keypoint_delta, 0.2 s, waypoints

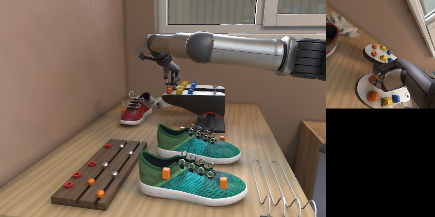R 32 212 1116, 0 100 0, 69 0 72, 9, tips 13 28 104, 20 50 105, 5 50 105, -8 36 47. Base. Camera 382, 0 27 96, 100 0 0

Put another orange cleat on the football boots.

R500501500506499507493499493t500501500i500500501m500500501r499500500 B500500500
